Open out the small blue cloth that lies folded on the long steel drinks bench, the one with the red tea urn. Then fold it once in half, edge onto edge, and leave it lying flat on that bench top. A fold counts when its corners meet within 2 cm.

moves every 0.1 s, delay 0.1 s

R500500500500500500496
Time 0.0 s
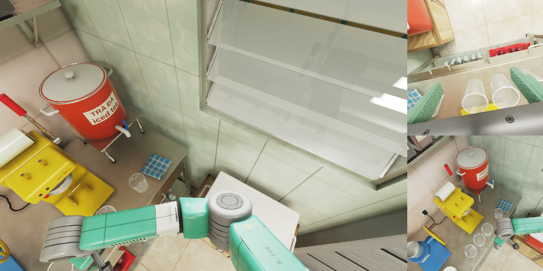C555 R428666261500600500448500415110e514613271

R502497506
R506492516500499500494
R511486528
R515481537500499500493
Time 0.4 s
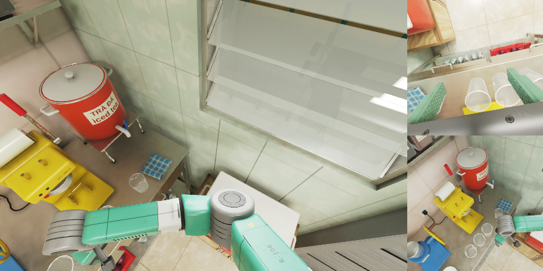C555 R430663267500600500449500414100e516612273

R517478544500498500500
R518477547500498500493e517483518
R518477548500498500500e516481518
R518476548500498500493e515482516
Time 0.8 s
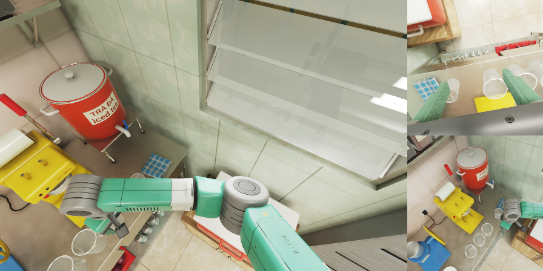C555 R436655282500600500451500413086e521608278

R519476547e513482515
R519476547500498499493
R518476548
R518476548500498500494
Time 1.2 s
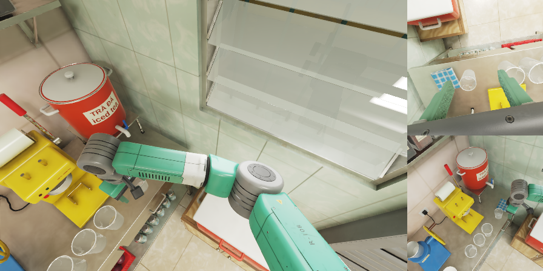C555 R444646301500600500453500412072e527601284

R519476548
R519477547501498500493e507477512
R518477547501498500500e505474512
R518476548501498500494
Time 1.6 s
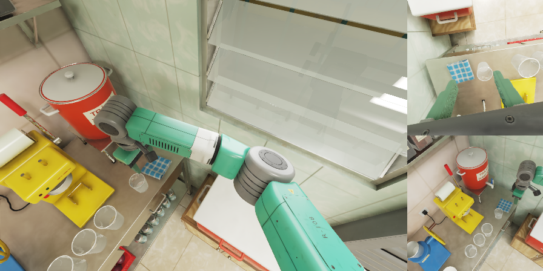C555 R452635323500600500456500410059e531590290

R517477546500498500500
R516478542500498500497
R514482535
R510487526
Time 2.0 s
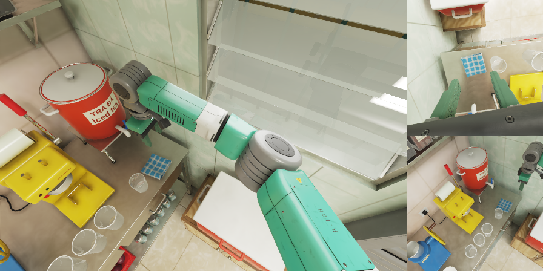C555 R459626340500600499458499409050e530581293

R506493515
hold
R500499501
R500500500
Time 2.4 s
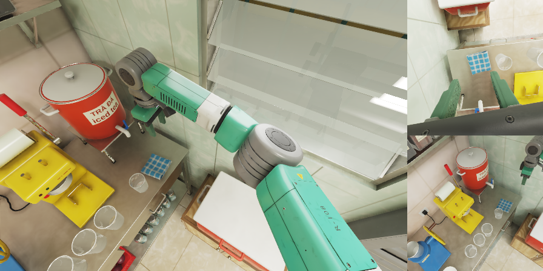C555 R460624344500600500458500409050e529579293

hold
B502500500
B511500500
B525500500
B536500500
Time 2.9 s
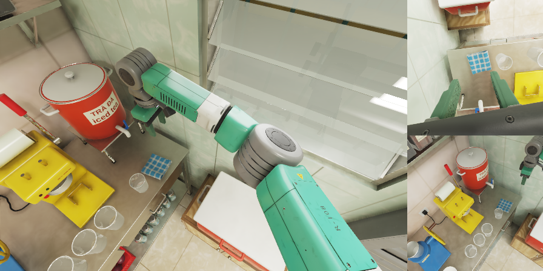C555 R460625344500600500458500409050e528579294

B537500500
B524500500
hold
hold
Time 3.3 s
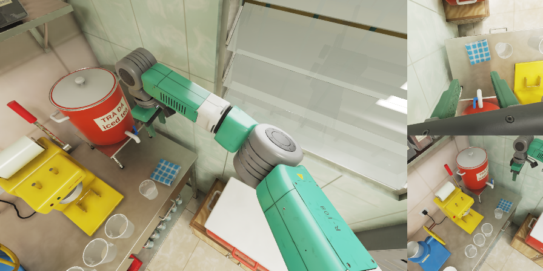C555 R460624344500600500458500409050e529579293

hold
hold
hold
hold
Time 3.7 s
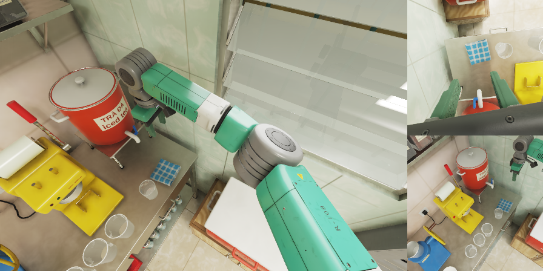C555 R460624344500600500458500409050e529579293

hold
R500501500
R500504500e500504500
R500508500e500508500
R500512500e500513500
R500515500e500516500
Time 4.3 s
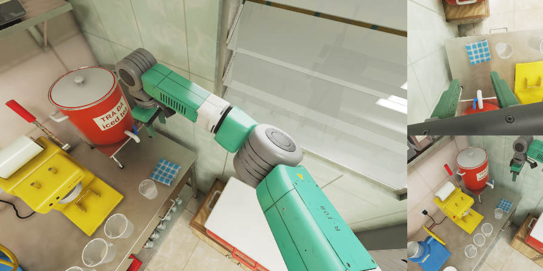C555 R460625344500600500458500409050e529579293

R500519500e500519500
R500523500e500521500
R500526500e500524500
R500527500e500525499
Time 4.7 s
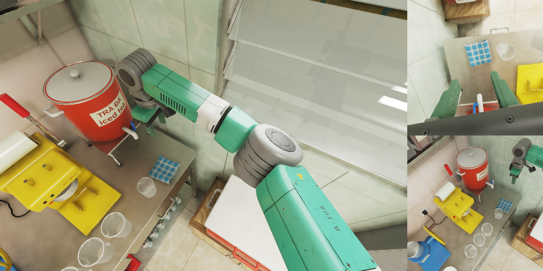C555 R460625344500600500458500409050e529579293

R500525500e500524499
R500520500e500520500
R500519500e500520500
R500519500e500519500
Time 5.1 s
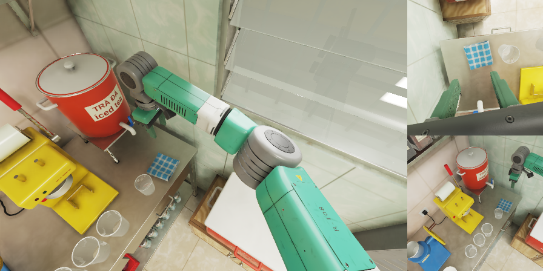C555 R460626344500600500458500409050e529581293

R500519500e500519500
R500519500e500519500
R500519500e500519500
R500518500e500519500
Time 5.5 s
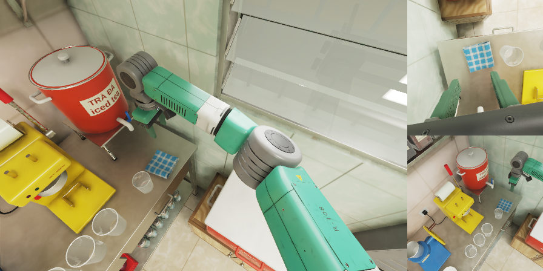C555 R460627344500600500458500409050e529581293

R500518500e500519500
R500519500e500519500
R500519500e500519500
R500520500e500519500
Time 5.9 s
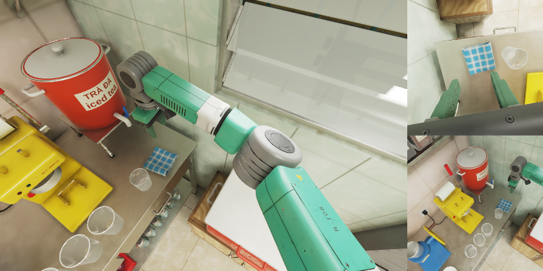C555 R460626344500600500458500409050e529581293

R500519500e500519500
R500519500e500519500
R500518500e500519501
R500521500e500521500
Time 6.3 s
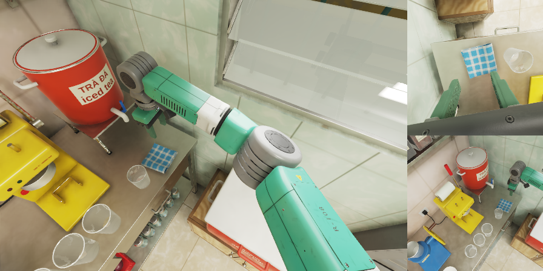C555 R460627344500600500458500409050e529580293

R500520500e500520500
R500520500e500520500
R500520500e500520500
R500519500e500520500
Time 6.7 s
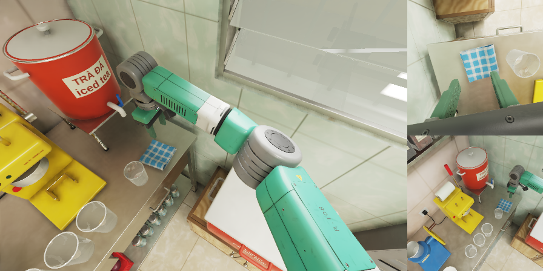C555 R460626344500600500458500409050e529581293

R500520500e500520500
R500521500e500521500
R500521500e500521500
R500521500e500521500
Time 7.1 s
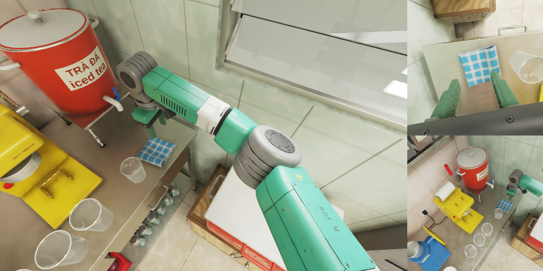C555 R460626344500600500458500409050e529581293

R500520500e500520500
R500519500e500519500
R500518500e500519500
R500519500e500519500
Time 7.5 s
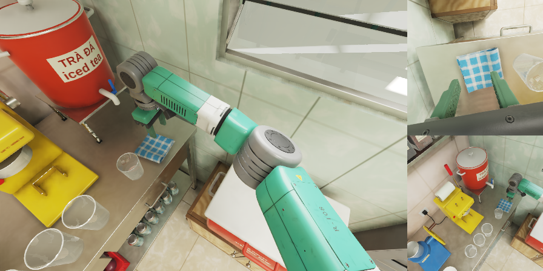C555 R460626344500600500458500409050e529581293

R500520500e500519500
R500519500e500519500
R500519500e500520500
R500520500e500520500
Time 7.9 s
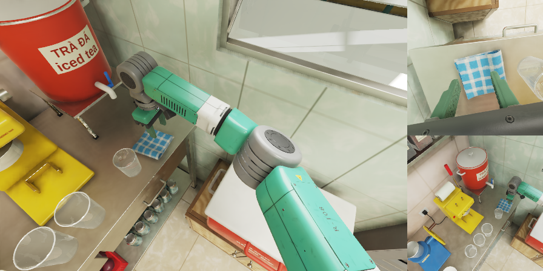C555 R460626344500600500458500409050e529581293

R500519500e500519500
R500519500e500519500
R500518500e500518501
R500516500e500518501
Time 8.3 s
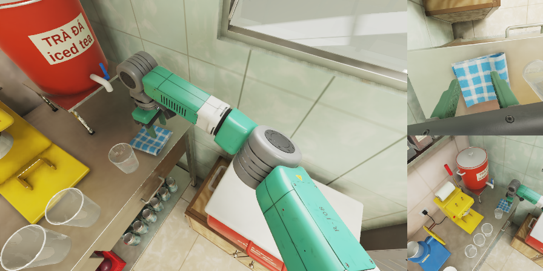C555 R460626344500600500458500409050e529581293

R500512500e500516501
R500508500e499511501
R500505500
hold
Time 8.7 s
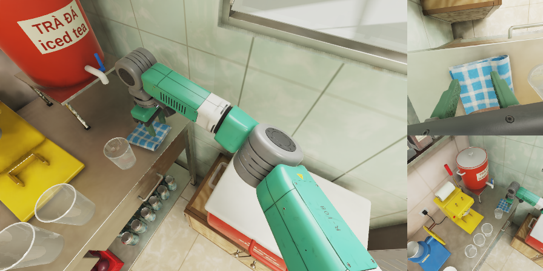C555 R460624344500600500458500409050e529579293

hold
hold
R500502500
R498507501
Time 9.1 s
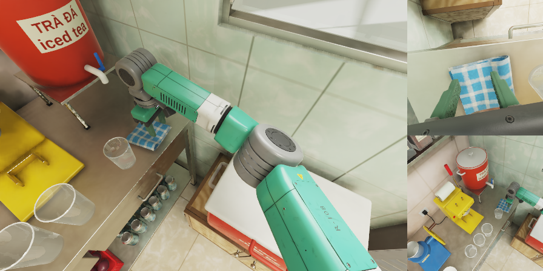C555 R460625344500600500458500409050e529579293

R497513501
R496515501
R497513501
R499508501
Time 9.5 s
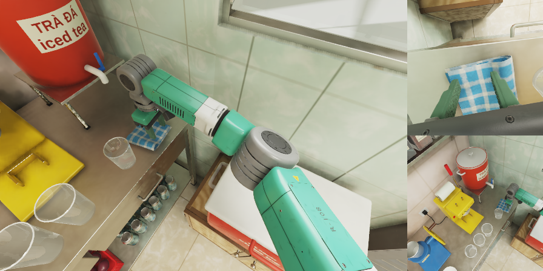C555 R459630344500600500458500409050e527581292

hold
hold
hold
R500501500
R500503500
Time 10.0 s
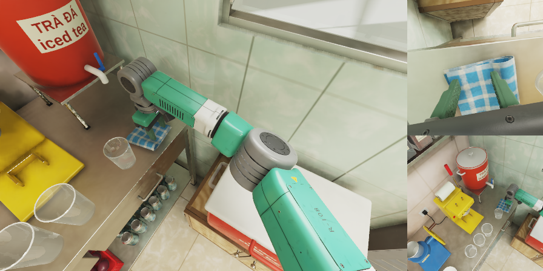C555 R459631344500600500458500409050e527581292

R500505500
R500505500
R500505500
R500505500
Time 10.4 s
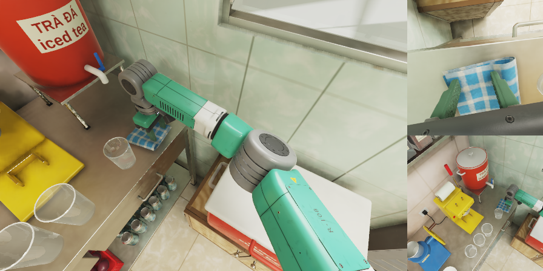C555 R459632344500600500458500409050e527582292

R500505500
R500505500
R500505500
R500505500
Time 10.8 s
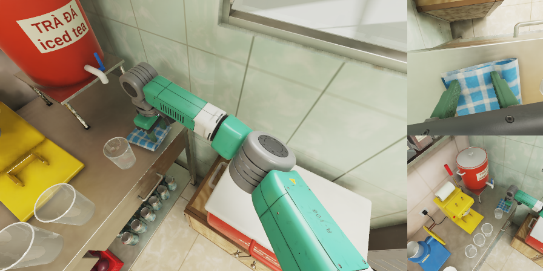C555 R459634344500600500458500409050e527583292

R500499500
hold
hold
hold
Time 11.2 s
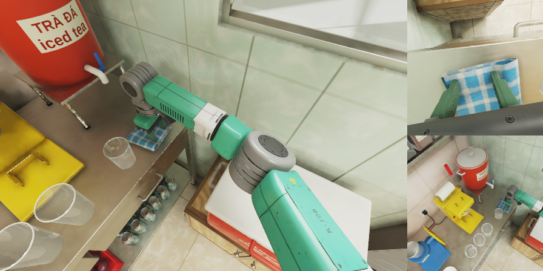C555 R459634344500600500458500409050e527583292

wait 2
R500501499
R501502500
R506502505500501500500
R513502511500502500500
R520501516500504500500
R524501519500505500500
